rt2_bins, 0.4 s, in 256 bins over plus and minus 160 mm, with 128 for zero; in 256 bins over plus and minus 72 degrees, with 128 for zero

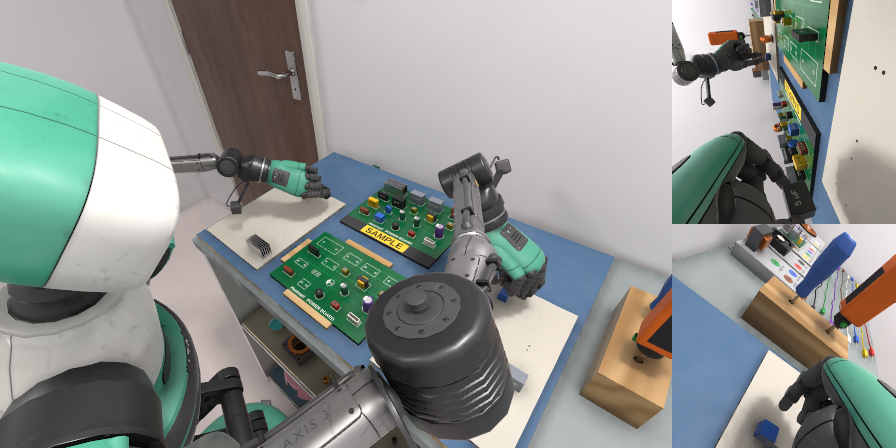R 669 -81 59, 0 -1 -100, 34 -94 0, 21, tips 15 21 124, 15 71 125, 7 44 74, -10 40 66, -21 39 59. L 500 353 80, 80 23 -56, -32 94 -8, 15, tips 15 -26 125, 15 -67 126, 7 -45 63, -10 -42 56, -22 -41 51. Base. Camera 271 -308 551, 28 71 -64, 89 -44 -10

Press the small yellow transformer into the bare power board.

0 128 128 128 128 128 128 198 128 128 128 128 128 128 128 128 128 128 128 128 128 128 128 127 129 120 130 129 130 255 128 128 128 128 128 128 128 128 128 128 128 128 128 128 128 128 128 128
